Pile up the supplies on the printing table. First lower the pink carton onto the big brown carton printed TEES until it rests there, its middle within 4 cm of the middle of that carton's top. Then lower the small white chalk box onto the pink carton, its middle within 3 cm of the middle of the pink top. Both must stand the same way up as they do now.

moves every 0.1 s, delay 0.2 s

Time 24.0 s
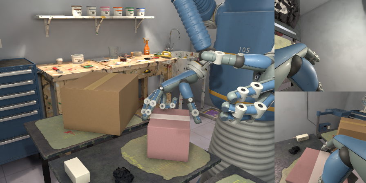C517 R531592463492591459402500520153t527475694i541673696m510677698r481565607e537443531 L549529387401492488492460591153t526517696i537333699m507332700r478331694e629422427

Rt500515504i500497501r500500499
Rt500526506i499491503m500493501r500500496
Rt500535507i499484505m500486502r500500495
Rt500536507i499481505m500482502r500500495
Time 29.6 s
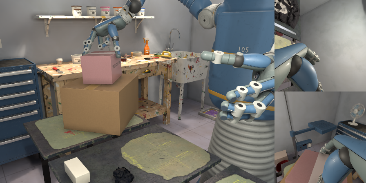C517 R451536542491590458402500519149t527486697i542663700m510661700r481569590e533423652 L549529388401492488492460591153t526517696i537333699m507332700r478331694e629422427

hold
R500503500
R501503500
R501505500
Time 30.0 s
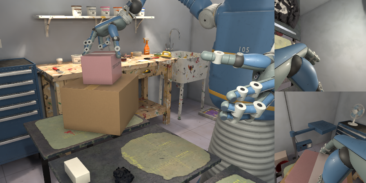C517 R451536542491590458402499519149t527486697i542662700m510661700r481569590e533423652 L549529388401492488492460591153t526517696i537333699m507332700r478331694e629423427

hold
R501505500t501532505i498487503m501489500
hold
hold
Rt499489496i501509497m500510499
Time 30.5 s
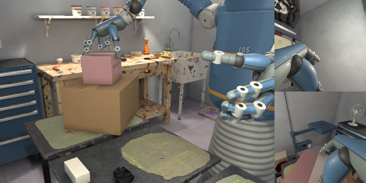C517 R451536542491590458402499519149t527486697i542662700m510660700r481569590e533424652 L549529388401492488492460591153t526517696i537333699m507332700r478331694e629423427

Rt503480493i503507498m501513498
Rt506478492i504506498
R502502500t506483493i503508497m500513497
Rt499488494i498509496m498513497
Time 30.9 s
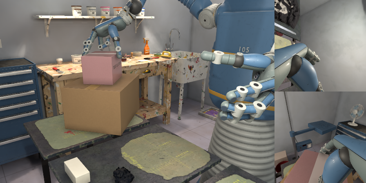C517 R450538542491590458402499520153t527476694i543664700m511668699r481569590e532424651 L549529388401493488492460591153t526517696i537333699m507332700r478331694e629423427

R504498500t496498498i496512495m497512497
Rt496503501i496512495m497509498
Ri497512494m498506499
Rt499503502i498508496m499505500
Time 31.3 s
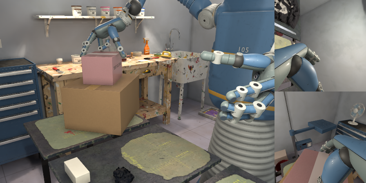C517 R450539542492591458402500520153t530458686i543676695m509684696r481569590e532424651 L549529388401493488492460591153t526517696i537333699m507332700r478331694e629422427

Rm499504499
Ri500505497m500504499
Ri500504498m500505500
Ri500504498m500503500
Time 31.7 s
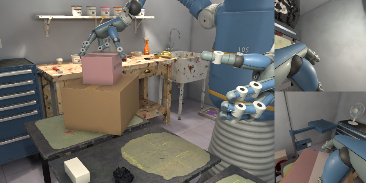C517 R450539542492591458402500520153t528464689i540687690m507691695r481569590e532424651 L549529388401493488492460591153t526517696i537333699m507332700r478331694e629423427

Rm500504499
Rm500503499
R502498499i501500500
R503497499i500499500
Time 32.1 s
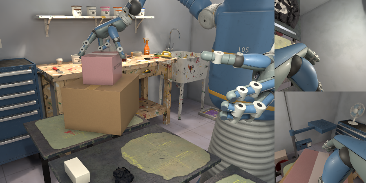C517 R451539542492591458402500520153t527464689i540691688m507696694r481569590e532424651 L549529388401492488492460591153t526517696i537333699m507332700r478331694e629423427

hold
hold
Ri500499501
R502499500i500498502
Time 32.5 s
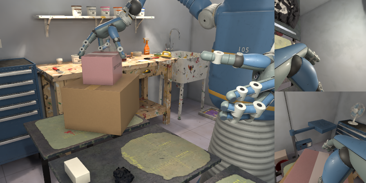C517 R451538542492591458402500520153t527464689i540690688m507699693r481569590e532424650 L549529388401492488492460591153t526517696i537333699m507332700r478331694e629423427

Ri500499501
R502493500i500501500
R502480500i500503498
R502467494
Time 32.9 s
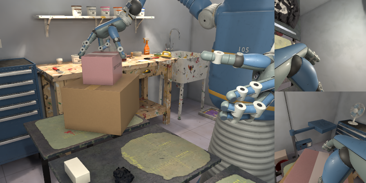C517 R451539542492591458402500520153t527464689i540688689m507699693r481569590e532424650 L549529388401492488492460591153t526517696i537333699m507332700r478331694e629423427

R501460482i500503498e508480481
R500465466499499500500i500505497e499483468
R498480450498498500500
R496493440497497501500
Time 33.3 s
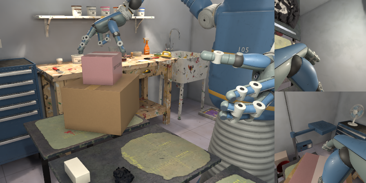C517 R451529540492590458402500520153t527463689i540687690m507699693r481569590e536418649 L549529388401492488492460591153t526517696i537333699m507332700r478331694e629423427

R495499435496497501500
R496500435496497501500
R497499436495497501500
R497501436494497502500
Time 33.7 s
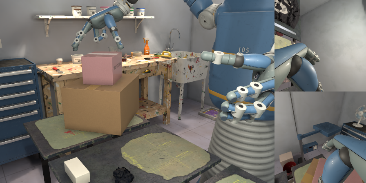C517 R449525519494590456401501517153t527463689i539689689m507699693r481569590e532414632 L549529387401493488492460591153t526517696i537333699m507332700r478331694e629423427

R497505437493496502500
R496510437493496502500
R495515439493496502500
R496520440493496502500e475532454
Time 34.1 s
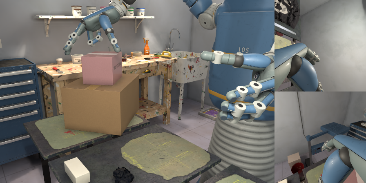C517 R447526495495587451401502513153t528463689i539689689m507699693r481569590e526416613 L549529388401493488492460591153t526517696i537333699m507332700r478331694e629422427

R496526442492496502500
R497531445492497502500
R496536449492497502500
R497541452493497502500
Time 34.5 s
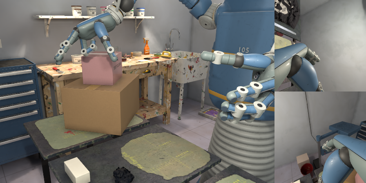C517 R445533472498584445400502507153t528463689i539689689m507699693r481569590e519424597 L549529387401493488492460591153t526517696i537333699m507332700r478331694e629422427

R497545456493497501500
R497549460493497501500
R497553465493497502500
R497556469493497502500e479573478
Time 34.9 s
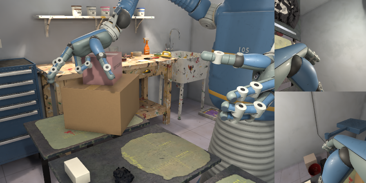C517 R443548453500580440400502502153t528463689i539689689m507699693r481569590e512439583 L549529387401493488492460591153t526517696i537333699m507332700r478331694e629422427

R498558472493497502500e482576480
R497559475494498501500e487576480
R498560476494499501500
R498560477494499501500
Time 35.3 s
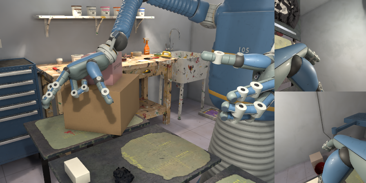C517 R442568439503576435400501497153t527463689i539689689m507699693r481569590e505460574 L549529387401493488492460591153t526517696i537333699m507332700r478331694e629422427

R498559477
R498554479496500502500
R499545482
R500532489
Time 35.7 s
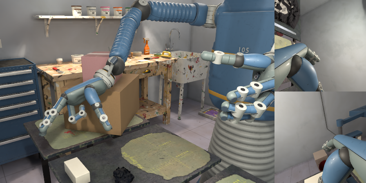C517 R441590429506572431400501494153t527463689i539689689m507699693r481569590e503484566 L549529387401493488492460591153t526517696i537333699m507332700r478331694e629422427

R500516496
hold
hold
hold
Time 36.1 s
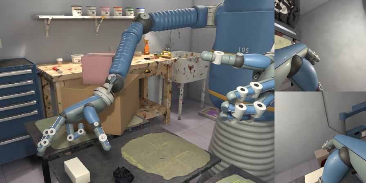C517 R441604423505571430400501493153t527463689i539689689m507699693r481569590e506499560 L549529387401493488492460591153t526517696i537333699m507332700r478331694e629422427

hold
hold
hold
R501499503
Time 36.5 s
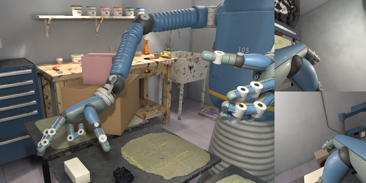C517 R440604424504571429400500494153t527463689i539689689m507699693r481569590e506499560 L549529387401492488492460591153t526517696i537333699m507332700r478331694e629422427

hold
hold
R501499502
hold
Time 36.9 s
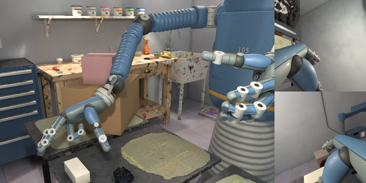C517 R440604424504571429400500494153t527463689i539689689m507699693r481569590e506500561 L549529387401492488492460591153t526517696i537333699m507332700r478331694e629422427

hold
R502505498t499522508i502482508m504468506r500495517
R502511494t499530509i502467511m504457506
R503515491
R502515491500500500500t500517503i501486502
R503515494t500509501i501489500m500489501
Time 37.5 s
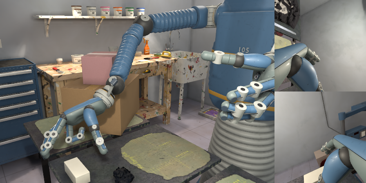C517 R441606423504571429400500494153t526480695i541669698m511670699r482564603e507501559 L549529387401492488492460591153t526517696i537333699m507332700r478331694e629422427

R502516496i500489500m500487500
R502517499i500489500m500488500
R502517501t500503498i500489500m500488500
R502514503t500509499i500496500m500495500
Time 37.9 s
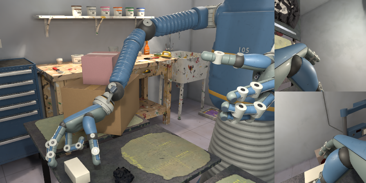C517 R441612420505571430400501493122t527500700i542648700m511649700r481564606e510507555 L549529387401492488492460591153t526517696i537333699m507332700r478331694e629422427

R500497500t500511500i500496500m500495500
R497496501t500499500i500499500m500499500
R493497503499500500500t500501500i500496500m500497500r500501497
Rr500500496 L499498502
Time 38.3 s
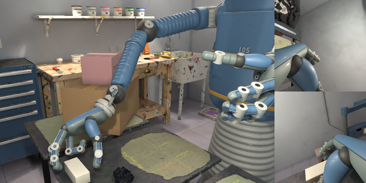C517 R443614418505571430400500493106t527507698i542639700m511638700r481564607e511508553 L549529387401492488492460591153t526517696i537333699m507332700r478331694e629422427

Rr500500495
R498498504t500505501i500497500m500498500r500501496
Rt500513500i500494500m500495499r500501496
Rt500502500i500501500m500501500r500500505
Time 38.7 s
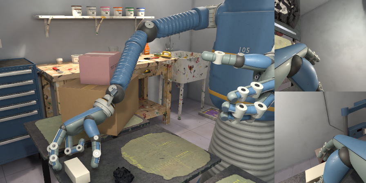C517 R441614418506571430400500493102t527508698i542636700m511636700r481564603e511509553 L549529387401492488492460591153t526517696i537333698m507332700r478331694e629422427

Rt500506500i500499500m500499500r500499504
Rt500496500i500505500m500504501r500499506
R501500504503500500500 L501498502
R501502504508501500500r500500502
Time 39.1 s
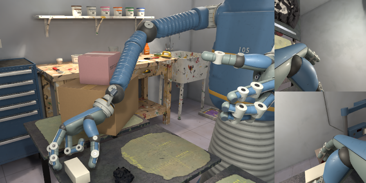C517 R441614418505571430400500493093t527515698i542634700m511634699r481565604e511509553 L549529387401492488492460591153t526517696i537333698m507332700r478331694e629422427

R502503502512501501500
R503503502513501501500
R503502502512501502500e526490459 L501498501
L501498501
